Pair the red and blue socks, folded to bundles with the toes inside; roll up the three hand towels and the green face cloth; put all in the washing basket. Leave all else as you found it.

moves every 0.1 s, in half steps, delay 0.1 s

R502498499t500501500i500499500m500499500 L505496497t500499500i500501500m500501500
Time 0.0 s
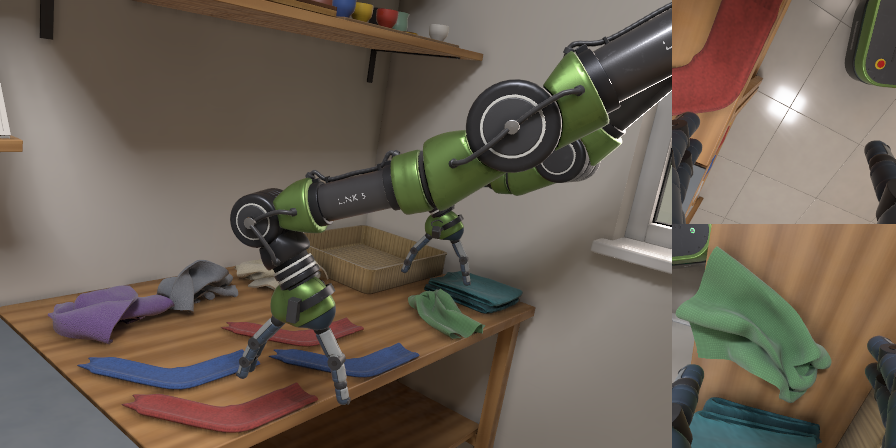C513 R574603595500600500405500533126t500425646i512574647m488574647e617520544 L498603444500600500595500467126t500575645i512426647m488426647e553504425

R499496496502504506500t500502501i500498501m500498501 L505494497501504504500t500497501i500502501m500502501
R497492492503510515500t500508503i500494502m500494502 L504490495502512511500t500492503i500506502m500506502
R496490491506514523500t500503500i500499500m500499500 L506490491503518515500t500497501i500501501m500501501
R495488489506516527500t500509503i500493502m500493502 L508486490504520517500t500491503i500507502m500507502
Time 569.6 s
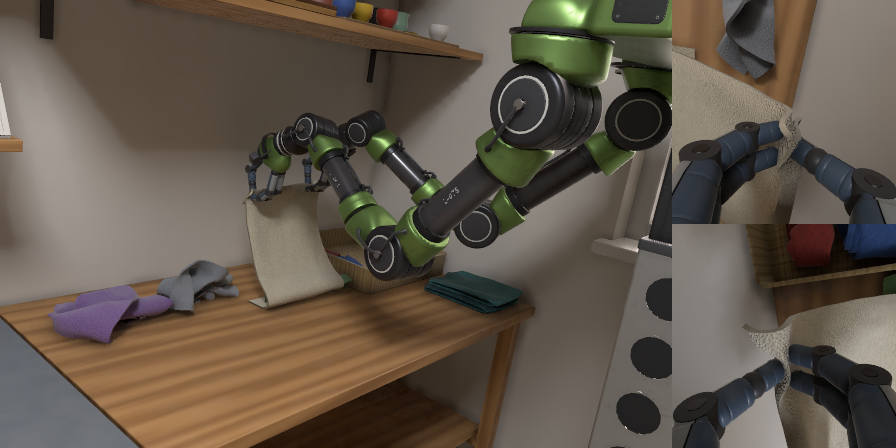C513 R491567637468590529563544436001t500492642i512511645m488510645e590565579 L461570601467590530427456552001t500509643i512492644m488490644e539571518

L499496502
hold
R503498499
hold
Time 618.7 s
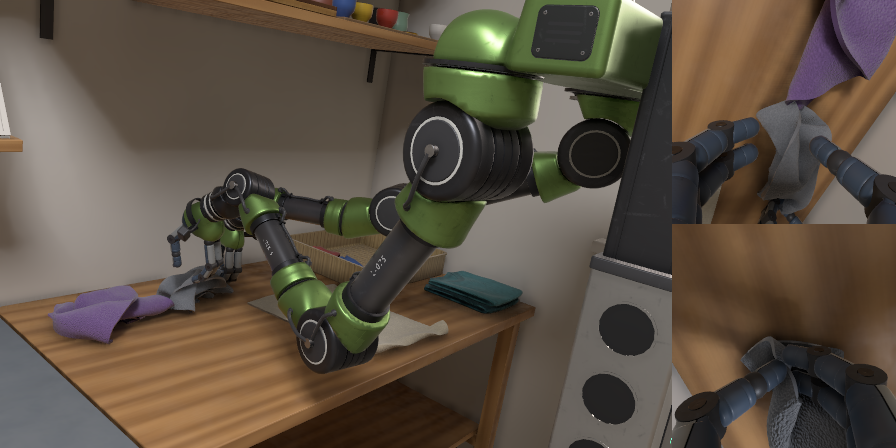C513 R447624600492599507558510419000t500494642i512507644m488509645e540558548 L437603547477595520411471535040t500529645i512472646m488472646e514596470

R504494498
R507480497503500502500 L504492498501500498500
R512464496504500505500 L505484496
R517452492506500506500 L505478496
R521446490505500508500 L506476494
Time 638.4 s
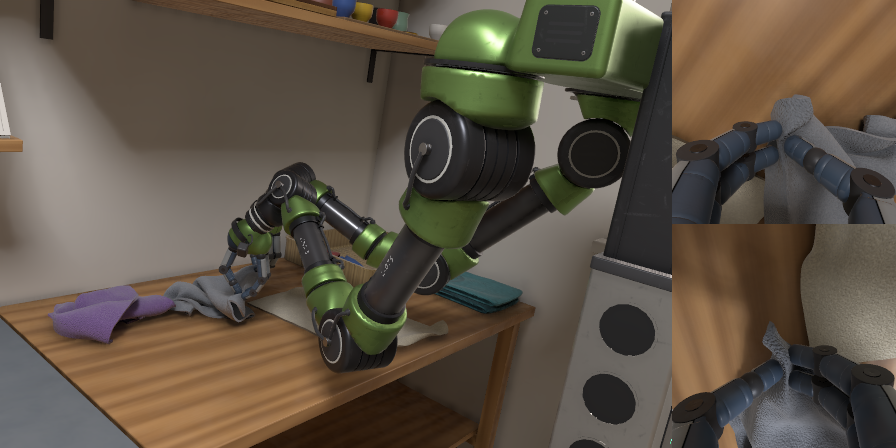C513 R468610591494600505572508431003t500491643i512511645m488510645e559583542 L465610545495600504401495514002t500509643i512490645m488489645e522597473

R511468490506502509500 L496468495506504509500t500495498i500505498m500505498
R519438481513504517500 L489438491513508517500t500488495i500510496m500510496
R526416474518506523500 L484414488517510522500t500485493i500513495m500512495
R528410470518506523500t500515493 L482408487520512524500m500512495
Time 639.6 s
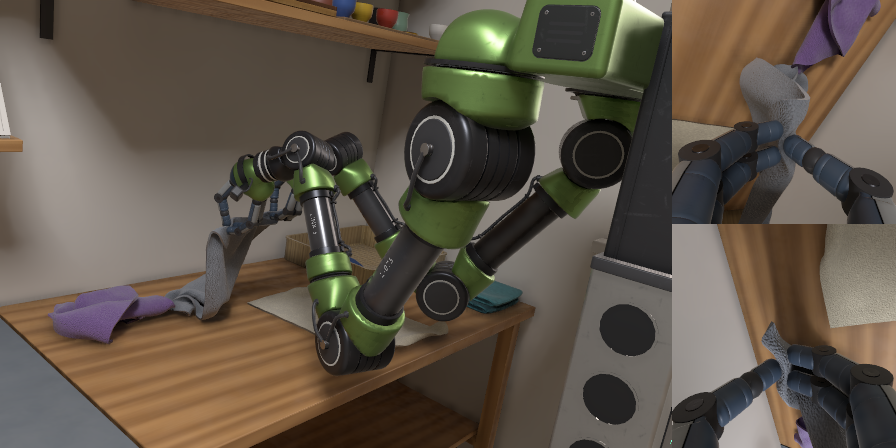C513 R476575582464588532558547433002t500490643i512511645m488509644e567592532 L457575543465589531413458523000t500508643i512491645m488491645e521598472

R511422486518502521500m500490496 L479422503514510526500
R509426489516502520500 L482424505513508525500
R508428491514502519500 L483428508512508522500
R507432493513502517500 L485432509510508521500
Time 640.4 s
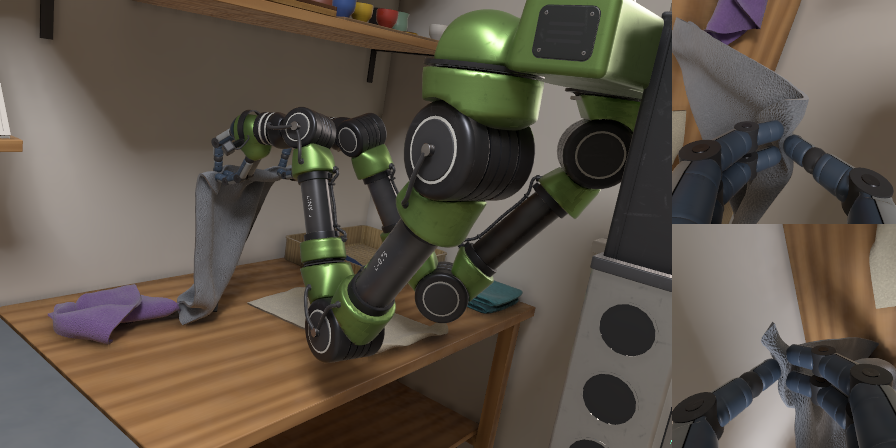C513 R478550579447570548542571443002t500489644i512510644m488508644e565592529 L449550546447571547431432524000t500508643i512491645m488491645e516594476

R503492499 L500492500
hold
hold
hold
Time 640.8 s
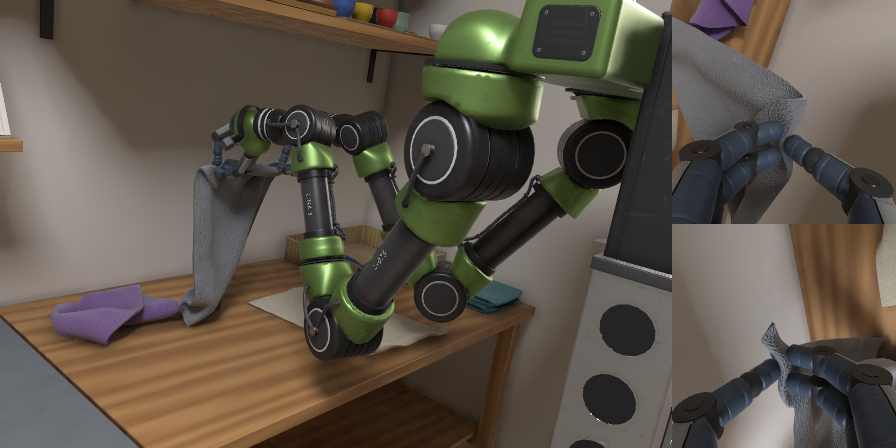C513 R478547579446568549541573444002t500489644i512510644m488508644e565591529 L448547546446568549433430524000t500508643i512491645m488491645e516594476

hold
R503494499 L503494499
R503480499e502482501 L503480499e499482502
R503462499e502464501 L503462499e499462502
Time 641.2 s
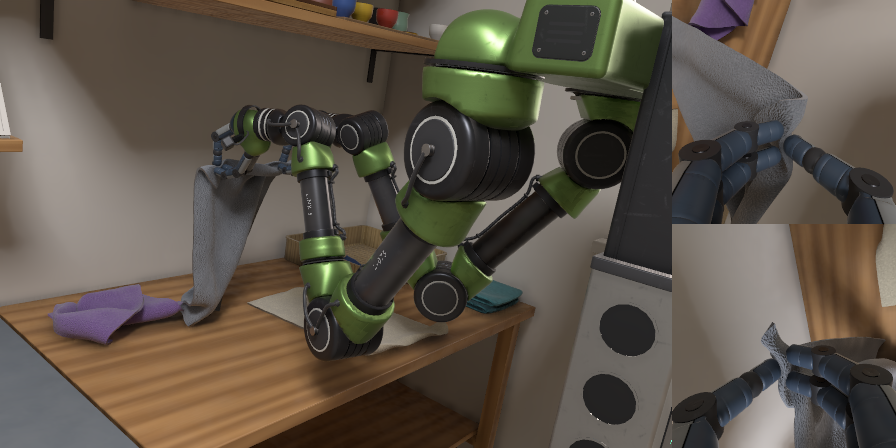C513 R478547579446568549541573444002t500489644i512510644m488508644e565591529 L448546546446568549433430524000t500508643i512491645m488491645e516594476

R503444499e499448502 L502444497e499448502
R504436498e496444502 L502436497e497442505
R504438498e496444502 L502438497e496442507
R503444499e499448502 L501444498e498446503
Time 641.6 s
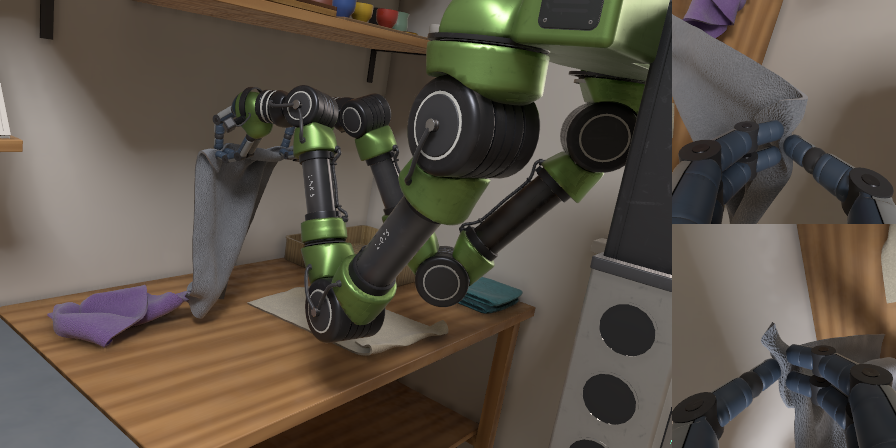C513 R478537579445568549541573444002t500489644i512510644m488508644e564584529 L448537546446568549433430524000t500508643i512491645m488491645e515586477

R503460499e507454500 L503458499e504454493
R503476499e510472499 Le505470492
L503490499
hold
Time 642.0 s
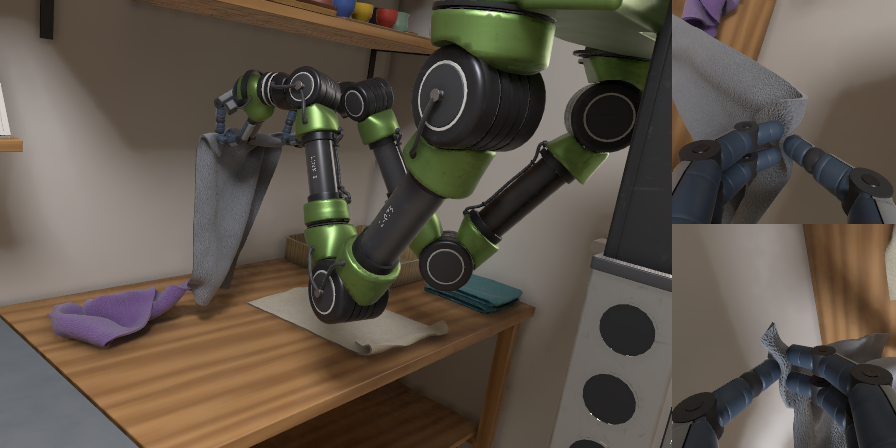C513 R478531579446568549541572444002t500489644i512510644m488508644e565576529 L448531546446568549433430524000t500508643i512491645m488491645e516578476

hold
hold
hold
hold
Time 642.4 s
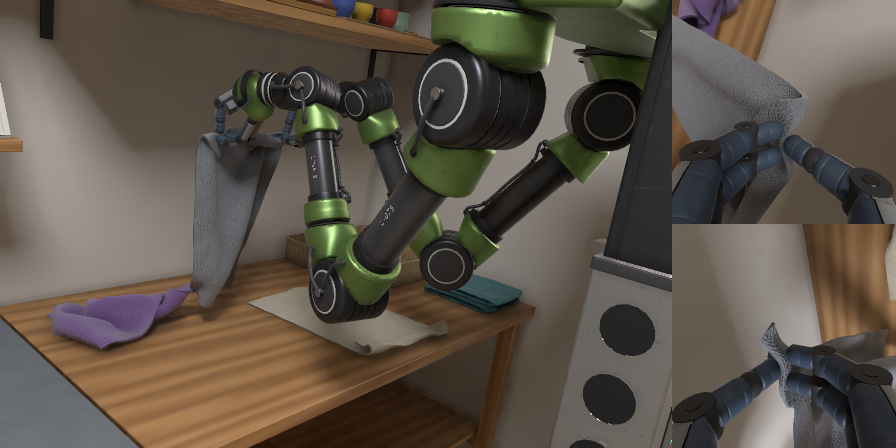C513 R478531579446568549541572444002t500489644i512510644m488508644e565575529 L448531546446568549433430524000t500508643i512491645m488491645e516578476

hold
hold
hold
hold
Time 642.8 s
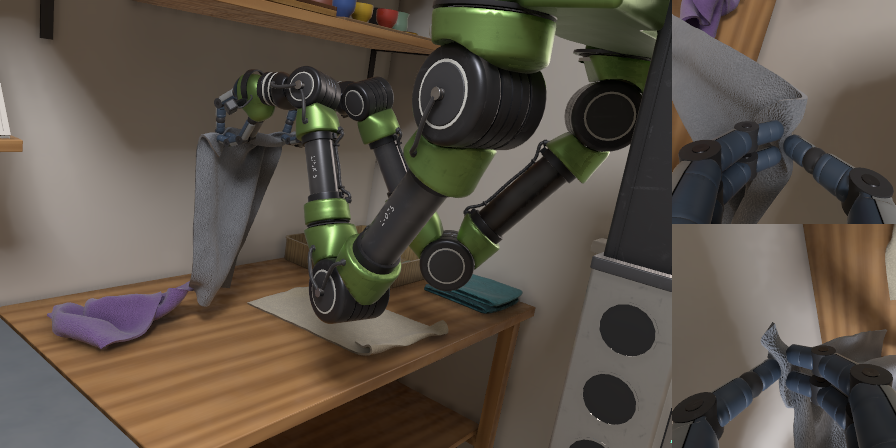C513 R478531579446568549541573444002t500489644i512510644m488508644e565575529 L448531546446568549433430524000t500508643i512491645m488491645e516578476

hold
hold
hold
hold
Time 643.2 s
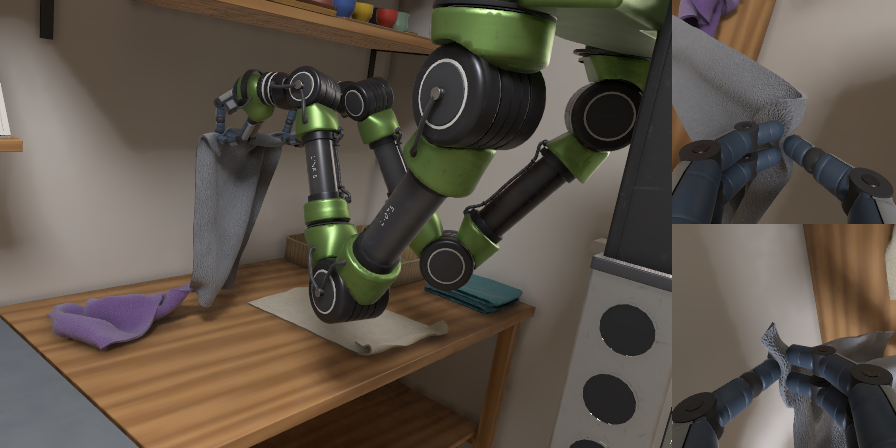C513 R478531579446568549541572444002t500489644i512510644m488508644e565575529 L448531546446568549433430524000t500508643i512491645m488491645e516578476

hold
hold
hold
hold
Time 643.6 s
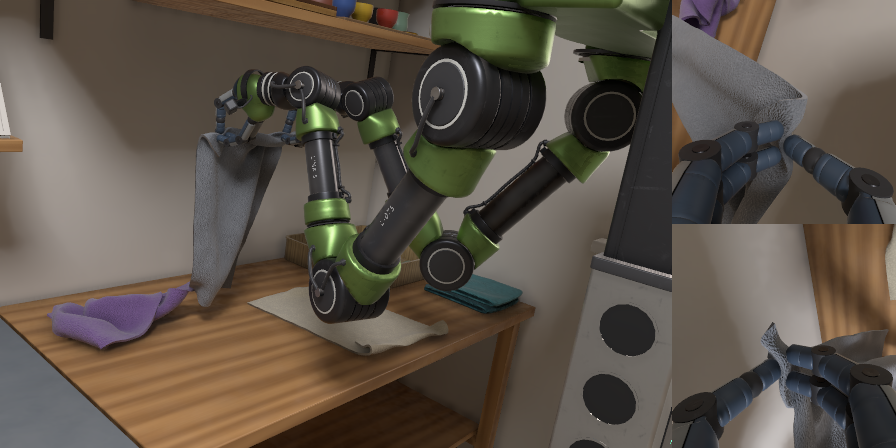C513 R478531579446568549541573444002t500489644i512510644m488508644e565575529 L448531546446568549433430524000t500508643i512491645m488491645e516578476

hold
hold
hold
hold
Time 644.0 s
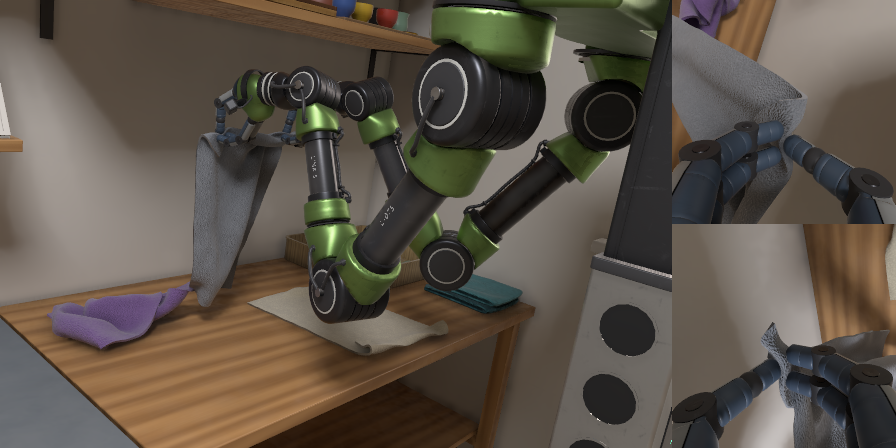C513 R478531579446568549541573444002t500489644i512510644m488508644e565575529 L448531546446568549433430524000t500508643i512491645m488491645e516578476

hold
B500496500
B500485500
B500471501
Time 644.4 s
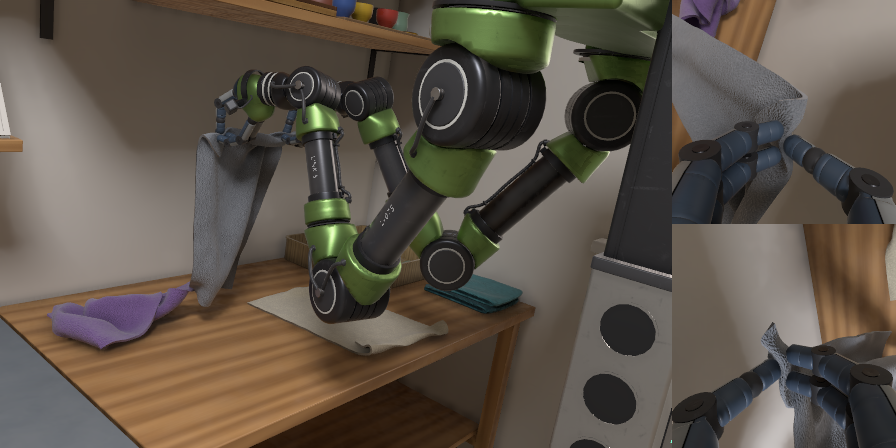C513 R478531579446568549541573444002t500489644i512510644m488508644e565575529 L448531546446568549433430524000t500508643i512491645m488491645e516578476

B500458501
B500448500
B500442500
B500440500
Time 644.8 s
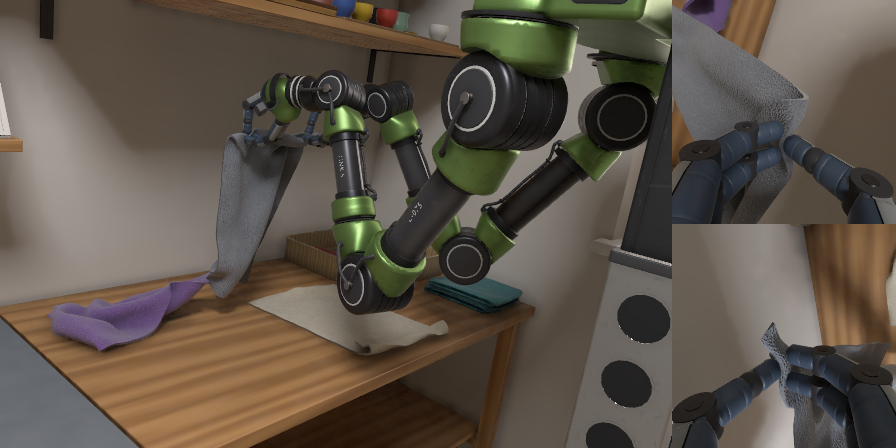C513 R492531594446568549541573444002t500489644i512510644m488508644e577575542 L462531561446568549433430524000t500508643i512491645m488491645e528578489

B500443500
R497498493 B499449500
B499459501
R497498493502500501500 B500471501
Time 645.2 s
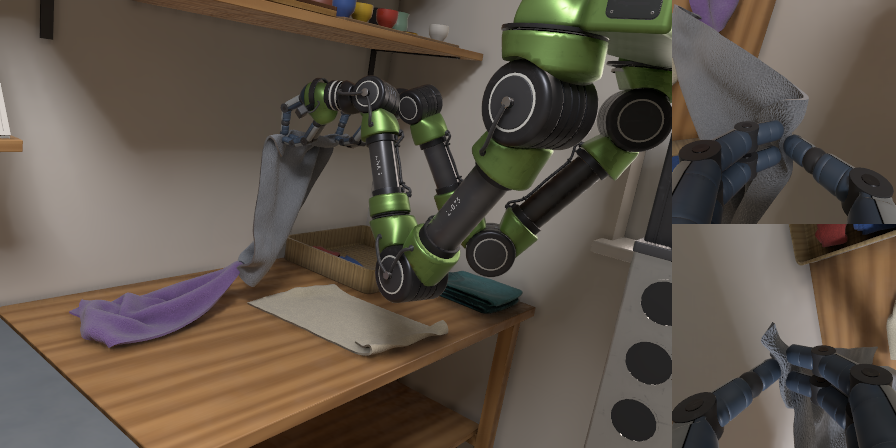C513 R507531611445568549541572444002t500489644i512510644m488508644e593575560 L477531578446568549433430524000t500508643i512491645m488491645e544578507

B500485500
hold
hold
hold
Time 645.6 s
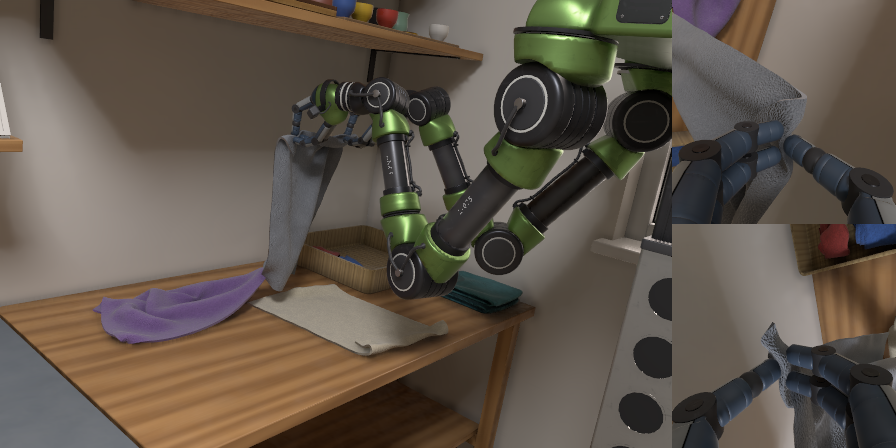C513 R512531617445568549540573445002t500489644i512510644m488508644e599575566 L483531584445568549433430524000t500508643i512491645m488491645e550578513

hold
hold
hold
hold
